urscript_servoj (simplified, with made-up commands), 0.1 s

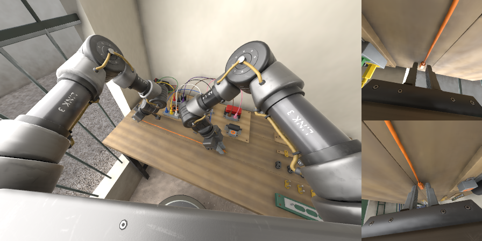R joints 101 -14 -140 97 -73 29 -64, 408 -176 18, -22 -63 -74, 94 -33 0, 21. L joints 101 3 -147 89 -72 -6 -114, 580 316 19, 22 63 -74, -95 33 0, 21. Torso joints 736. Base. Camera 126 7 576, 62 5 -78, 8 -100 0
right: servoj([1.7670, -0.2485, -2.4518, 1.6851, -1.2768, 0.4995, -1.1127])
right: rq_move(206)
left: servoj([1.7549, 0.0441, -2.5621, 1.5459, -1.2629, -0.1031, -1.9972])
left: rq_move(206)
set_torso([0.736])
set_base([0.000, 0.000, 0.0000])

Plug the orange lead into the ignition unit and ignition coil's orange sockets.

right: servoj([1.7592, -0.2512, -2.4556, 1.6821, -1.2751, 0.4931, -1.1132])
left: servoj([1.7445, 0.0421, -2.5653, 1.5355, -1.2587, -0.1068, -1.9997])
set_base([0.000, 0.000, -0.0001])
